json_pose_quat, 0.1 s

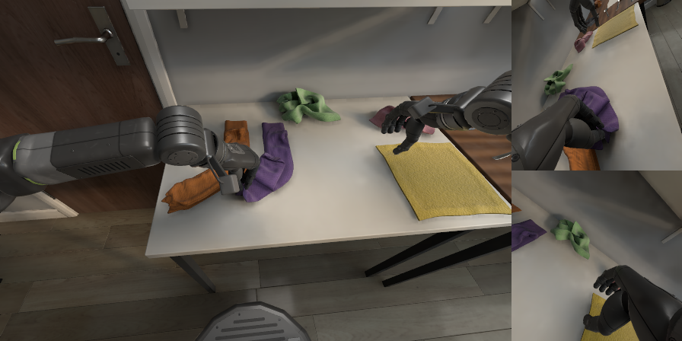R 510 -387 113, 8 0 -100, 99 -7 8, 52, tips 15 13 124, 21 80 125, 4 80 125, -13 81 122, -28 83 109. L 444 -8 50, -2 4 -100, -54 84 4, 0, tips 15 -39 125, 20 -53 126, 3 -51 125, -12 -47 121, -28 -49 109. Base. Head -5 42. Camera 163 -9 466, 61 -6 -79, -9 -100 1
{"right": {"position": [0.510, -0.387, 0.113], "rotation": [0.030, 0.730, 0.682, 0.029], "gripper": 0.052, "thumb": [0.015, 0.013, 0.124], "index": [0.021, 0.080, 0.125], "middle": [0.004, 0.080, 0.125], "ring": [-0.013, 0.081, 0.122], "little": [-0.028, 0.083, 0.109]}, "left": {"position": [0.444, -0.008, 0.050], "rotation": [0.005, 0.283, -0.959, -0.021], "gripper": 0.000, "thumb": [0.015, -0.039, 0.125], "index": [0.020, -0.053, 0.126], "middle": [0.003, -0.051, 0.125], "ring": [-0.012, -0.047, 0.121], "little": [-0.028, -0.049, 0.109]}, "base": [0.000, 0.000, 0.000], "head": [-0.087, 0.732]}

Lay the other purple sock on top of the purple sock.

{"right": {"position": [0.511, -0.387, 0.112], "index": [0.021, 0.081, 0.125], "middle": [0.004, 0.081, 0.125], "ring": [-0.012, 0.080, 0.122]}, "left": {"position": [0.452, -0.019, 0.062], "rotation": [0.011, 0.299, -0.953, -0.042], "thumb": [0.019, -0.073, 0.109], "index": [0.019, -0.034, 0.118], "middle": [0.005, -0.043, 0.120]}}
